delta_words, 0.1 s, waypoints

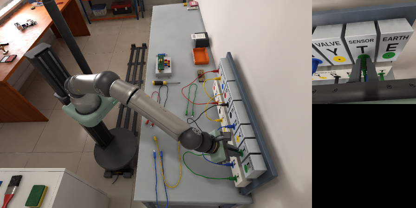R 246 670 261, 82 58 -2, -3 0 -100, 11. Base. Camera 1710, -8 79 61, 99 10 0

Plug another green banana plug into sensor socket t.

R right 12 tipaway 0 close 11 B500500501
